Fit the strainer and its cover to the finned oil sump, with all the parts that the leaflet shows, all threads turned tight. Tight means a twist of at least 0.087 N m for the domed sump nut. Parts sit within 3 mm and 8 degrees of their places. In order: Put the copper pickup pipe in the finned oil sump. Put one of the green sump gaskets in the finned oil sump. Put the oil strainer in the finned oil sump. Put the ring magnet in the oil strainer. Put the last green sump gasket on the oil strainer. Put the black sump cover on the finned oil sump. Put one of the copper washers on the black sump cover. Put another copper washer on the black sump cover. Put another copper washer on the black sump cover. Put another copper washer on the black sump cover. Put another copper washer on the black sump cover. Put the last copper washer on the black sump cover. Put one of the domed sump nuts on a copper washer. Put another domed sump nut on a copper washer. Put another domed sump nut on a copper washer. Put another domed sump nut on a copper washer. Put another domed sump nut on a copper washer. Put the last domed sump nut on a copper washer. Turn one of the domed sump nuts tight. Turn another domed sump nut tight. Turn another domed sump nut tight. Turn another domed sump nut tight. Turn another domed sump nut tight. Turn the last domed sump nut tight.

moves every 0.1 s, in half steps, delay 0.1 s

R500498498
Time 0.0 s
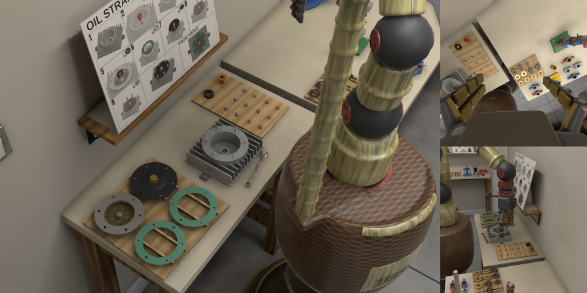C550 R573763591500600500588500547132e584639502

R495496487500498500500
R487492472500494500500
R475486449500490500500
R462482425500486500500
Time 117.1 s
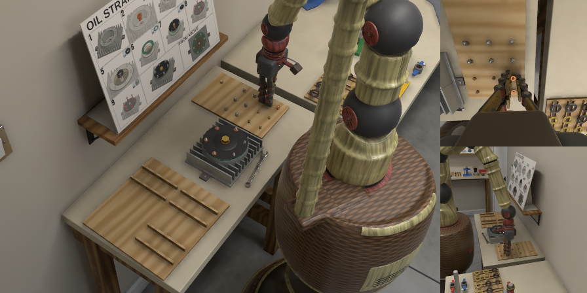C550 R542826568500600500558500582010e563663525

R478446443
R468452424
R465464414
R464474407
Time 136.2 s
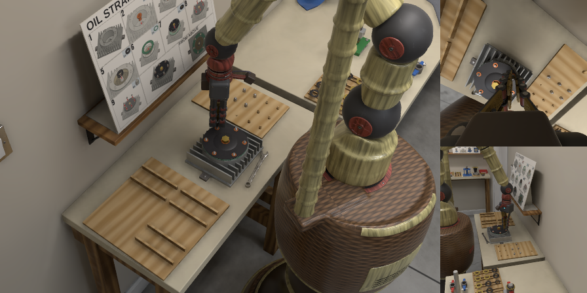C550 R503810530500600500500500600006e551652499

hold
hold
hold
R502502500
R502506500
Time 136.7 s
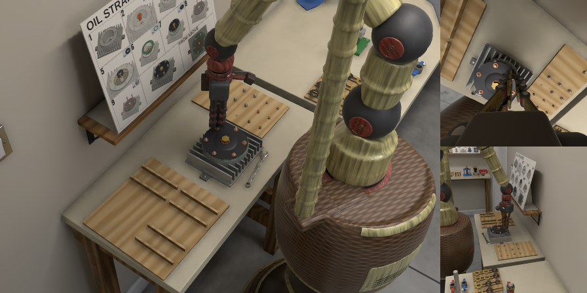C550 R503811530500600500500500600006e550652499

R502504500
R502500500
R500500498
hold
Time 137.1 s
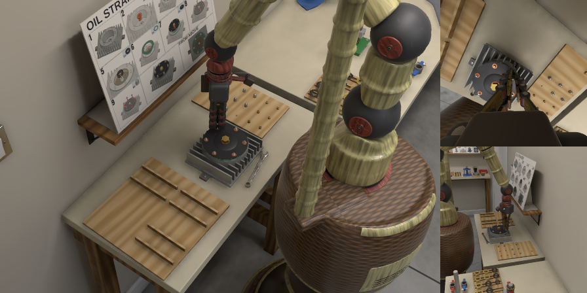C550 R503812530500600500500500600006e549653500

R500500498
R502498496
R502500498
R504500498
R502500498500500500500
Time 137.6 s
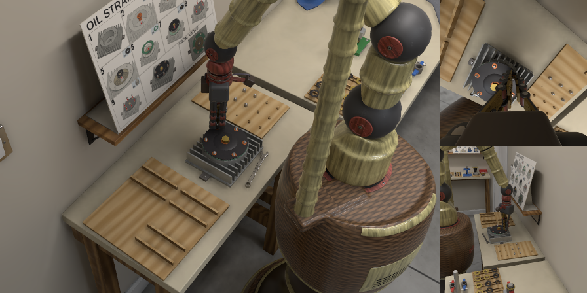C550 R503813530500600500500500600006e549654500

hold
hold
hold
hold
R502500498500550500500
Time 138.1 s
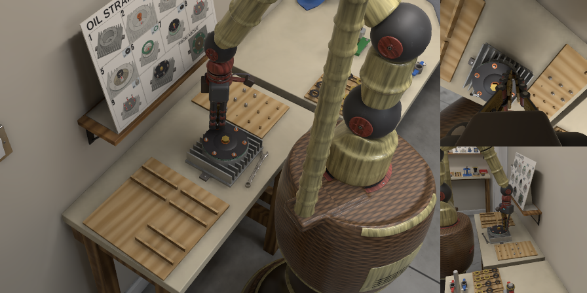C550 R503813530500600500499500600006e549654500

R502500500500600500500
R502500498500616500500
R502500498500618502500
R502500498500620502500
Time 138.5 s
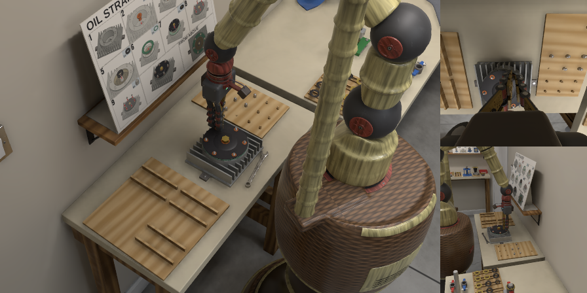C550 R503813530500600500554500584006e549654500

R502500498500612502500
R502500500500570502500
R502500500500526502500
hold
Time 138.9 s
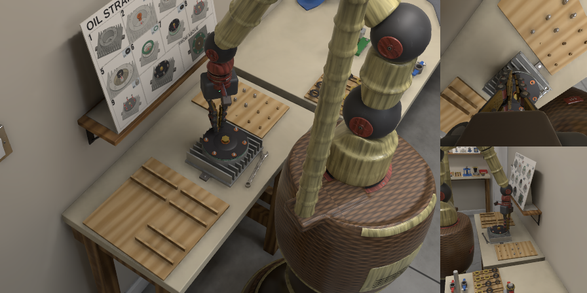C550 R503813530500600500597500526006e549654500

hold
R502496500500500500500
hold
hold
hold
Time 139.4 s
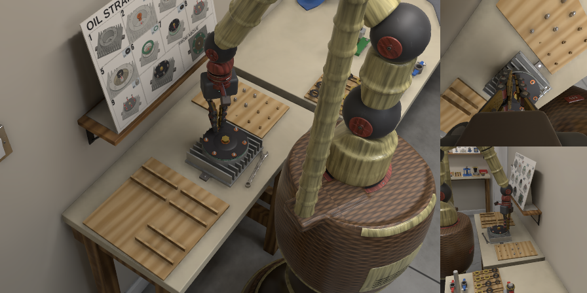C550 R503813530500600500597500524006e549653500

hold
hold
hold
hold
R502496498500500500511
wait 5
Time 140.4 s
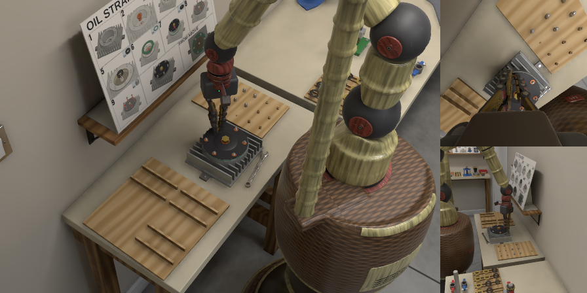C550 R503813530500600500597500524008e549653500

R504498500
R504488500
R504472502502498502503
R512460521504480502500
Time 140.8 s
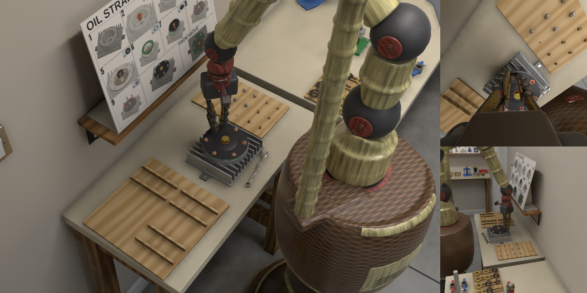C550 R503812530500600500597500524017e549653500

R525458549506458501500
R530478572508440503500
R531512582508430505500
R529542580508434505500
